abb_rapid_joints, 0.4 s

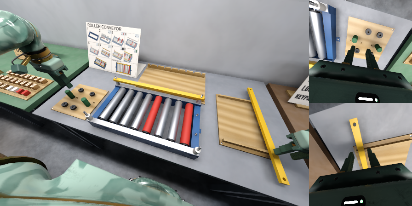R joints 127 83 -125 122 116 -96 67, 396 -401 71, 0 -1 -100, 0 100 -1, 40. L joints 88 92 -69 105 133 -120 54, 396 515 155, 0 0 -100, 1 100 0, 33. Torso joints 250. Base. Head 17 52. Camera 175 22 470, 59 18 -78, 30 -95 0
T_ROB_R: MoveAbsJ [126.7,83.3,-124.8,121.6,115.8,-96.4,67.2], vmax, fine, tool0;
T_ROB_R: g_MoveTo 40.4;
T_ROB_L: MoveAbsJ [88.3,91.6,-69.2,105.1,133.5,-120.4,54.5], vmax, fine, tool0;
T_ROB_L: g_MoveTo 32.9;
Set_torso [250.2];
Set_base [0.0,0.0,0.0];
Set_head [17.3,51.7];

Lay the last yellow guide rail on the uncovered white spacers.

T_ROB_R: MoveAbsJ [119.6,69.9,-122.8,105.4,116.7,-87.4,59.4], vmax, fine, tool0;
Set_base [-0.1,0.0,0.0];
Set_head [17.2,51.7];
